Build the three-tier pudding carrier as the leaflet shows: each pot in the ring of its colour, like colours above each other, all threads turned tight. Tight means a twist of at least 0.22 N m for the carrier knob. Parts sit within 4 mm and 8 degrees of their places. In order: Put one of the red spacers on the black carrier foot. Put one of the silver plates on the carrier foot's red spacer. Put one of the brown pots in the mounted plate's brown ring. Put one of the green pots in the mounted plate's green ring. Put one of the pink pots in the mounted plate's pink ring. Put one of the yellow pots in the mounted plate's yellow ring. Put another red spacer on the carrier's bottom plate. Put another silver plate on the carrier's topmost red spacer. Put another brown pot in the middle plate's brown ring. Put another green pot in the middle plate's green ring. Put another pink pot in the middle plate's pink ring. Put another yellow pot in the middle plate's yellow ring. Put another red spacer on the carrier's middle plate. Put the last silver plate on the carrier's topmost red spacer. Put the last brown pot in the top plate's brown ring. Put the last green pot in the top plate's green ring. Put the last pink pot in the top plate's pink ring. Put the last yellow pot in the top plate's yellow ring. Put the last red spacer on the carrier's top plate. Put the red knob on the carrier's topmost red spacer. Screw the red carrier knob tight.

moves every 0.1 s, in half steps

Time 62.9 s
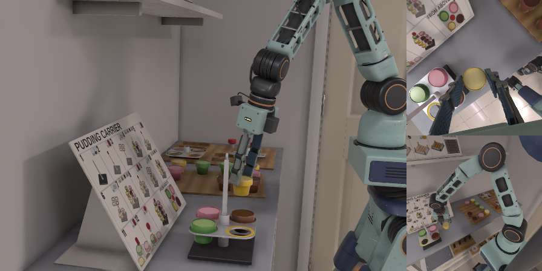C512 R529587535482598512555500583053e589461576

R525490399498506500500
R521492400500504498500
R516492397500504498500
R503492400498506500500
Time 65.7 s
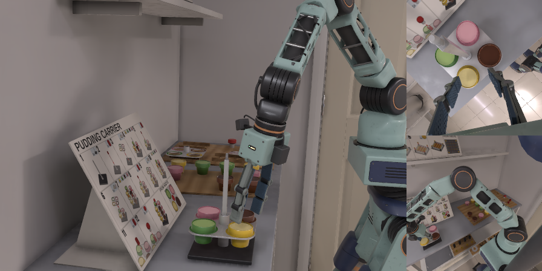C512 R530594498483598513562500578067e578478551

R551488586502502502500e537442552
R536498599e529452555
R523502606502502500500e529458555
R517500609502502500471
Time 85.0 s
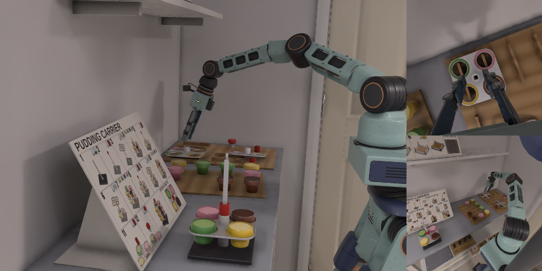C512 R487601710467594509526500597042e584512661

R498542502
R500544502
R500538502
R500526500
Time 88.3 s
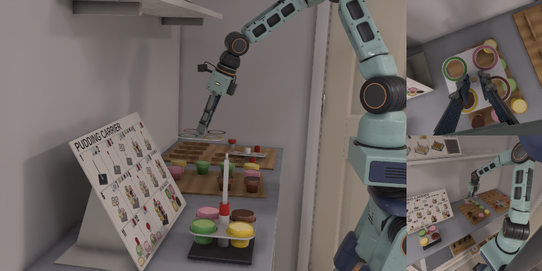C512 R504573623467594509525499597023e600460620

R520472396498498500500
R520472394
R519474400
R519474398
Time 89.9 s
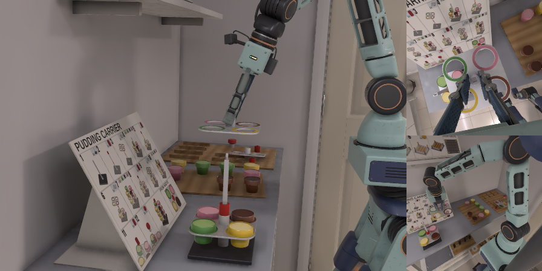C512 R520550536467594508523500597023e603454589

R507490464
R503494485
hold
R500500500
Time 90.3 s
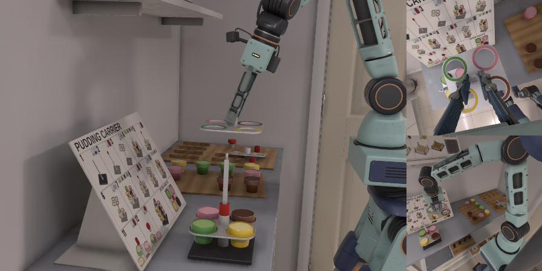C512 R521549533467594508523500597023e601454588

hold
R500500498
R499500484e482508500
R495502464
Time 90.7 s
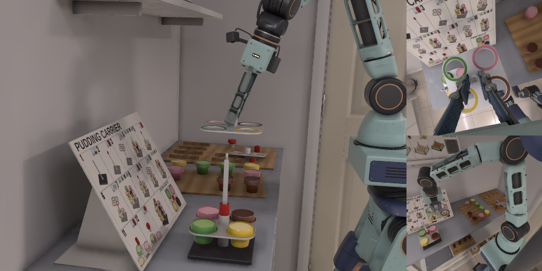C512 R520549531467594508523500597023e600455588

R492508436
R490510416
R488510407500500498500
R488512409
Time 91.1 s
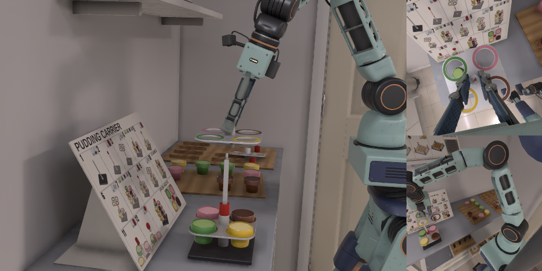C512 R518552513468594509523499597023e587461580

R490522427
R494530450
R498532478e477518486
R499532494
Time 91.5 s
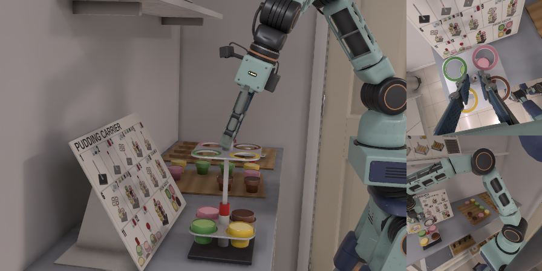C512 R517558503468594509523499597023e579468572

R498528502
R500522500
R502518500
R500514500
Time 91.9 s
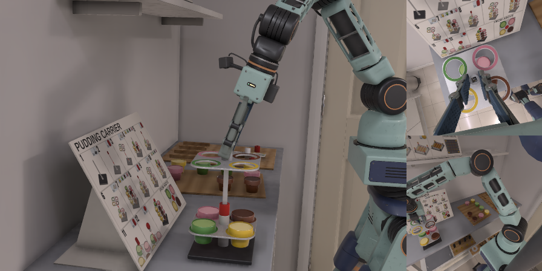C512 R517563504468594508523500597023e578469572

R500508502
hold
hold
hold
hold
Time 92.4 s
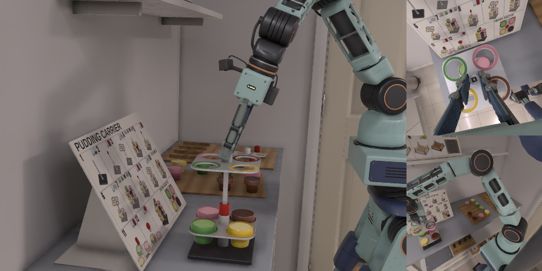C512 R517564504468594508523500597023e578469572

R500518500
R500542500
R498566500
R500580500
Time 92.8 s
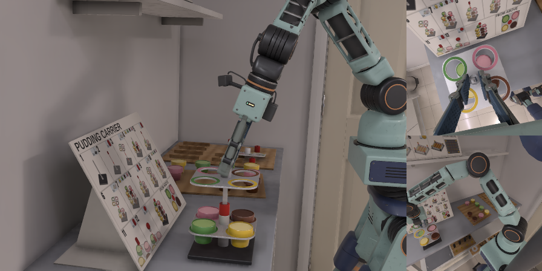C512 R517575504468594508523499597023e575471570

R500576500e473528487
R500560500
R500538500
R500522500500500500519
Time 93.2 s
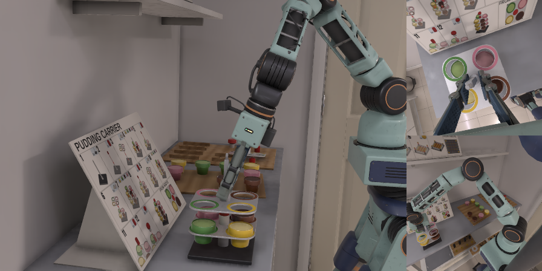C512 R517587504468594508523499597023e571476568

R498510500
R498504500
hold
hold
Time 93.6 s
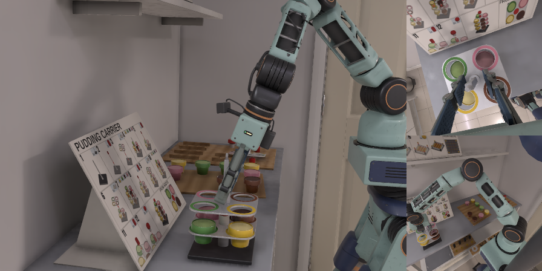C512 R517588504468594508523499597042e570477567

hold
R504498499
R518488497
R535476493
R562464492500500498500
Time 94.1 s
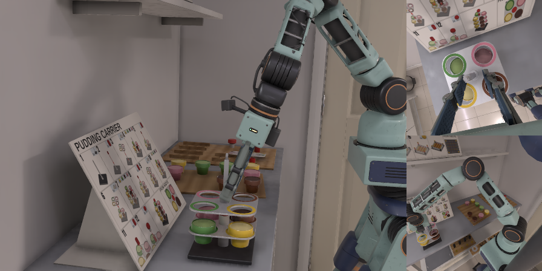C512 R520585503468594508523499597042e573475567

R579462499
R566480536499498494500e538462535
R539504576498496490500e526468560
R510516602498496488500e520472570
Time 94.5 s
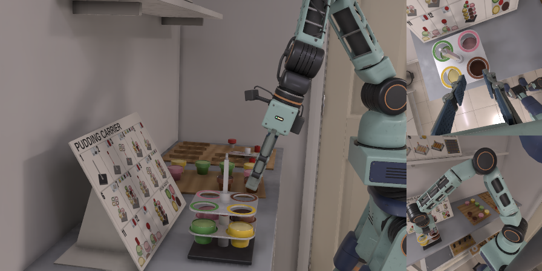C512 R534581511471596507522500598042e581466575

R496516607498498488500e517478568
R489516610500498488500e515484568
R485516609500496488525e512490563
R482514607500496490500e512494563
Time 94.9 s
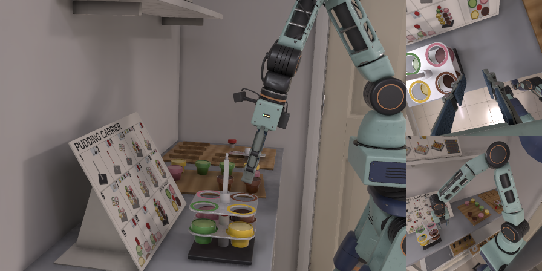C512 R532584534479598504519500598046e585462589

R484514607500498490500e510496561
R484514607500498490500e508500560
R483514609500498490500e508504560
R483514609500498490500e506508560
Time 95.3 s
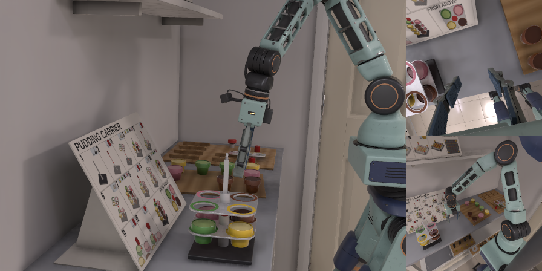C512 R529587558486599503517500599067e588462603

R483514609500498492500e504512562
R484516607500496492500
R484516607500496490500
R484518607500498490500
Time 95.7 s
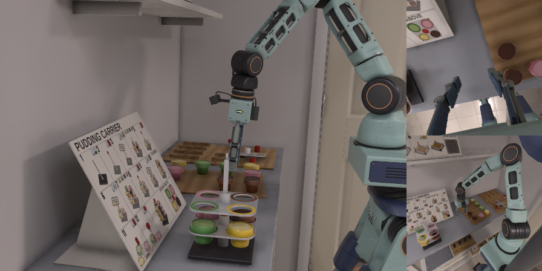C512 R525590582493600501514500599067e588465617

R484520605500498492500
R484526597501498494500e493530556
R486530582499498494500e490534551
R492530554e488526531
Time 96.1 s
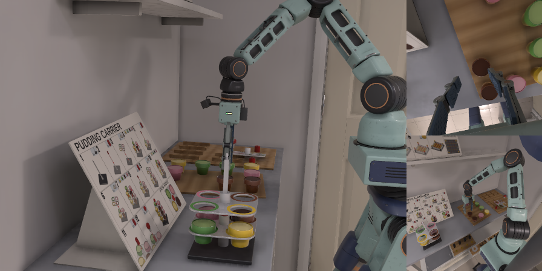C512 R522596603499600500512501599067e587472629

R497526527502500498500
R498514511
hold
R500500500
